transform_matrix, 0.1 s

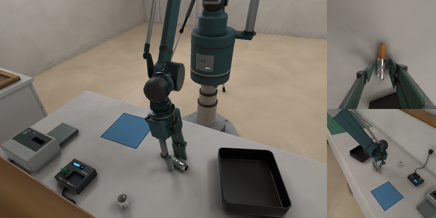R 914 176 30, 3 21 -98, -98 17 1, 54. Camera 1394 439 687, -68 -43 -60, -49 87 -6
matrix: -0.171 -0.985 0.030 0.914 -0.963 0.174 0.208 0.176 -0.210 0.006 -0.978 0.030; gripper: 0.054

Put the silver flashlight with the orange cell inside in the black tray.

matrix: -0.170 -0.985 0.037 0.914 -0.964 0.174 0.202 0.178 -0.205 -0.001 -0.979 0.029; gripper: 0.014
